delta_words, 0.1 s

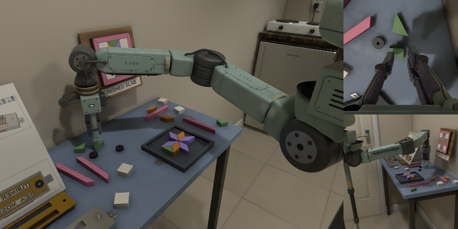R -242 431 647, 0 100 0, -39 0 92, 26. Base. Camera 486, 1 48 88, 100 -2 0

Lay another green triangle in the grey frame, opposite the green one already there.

R right 1 down 1 near 1 ccw 15 B500500500
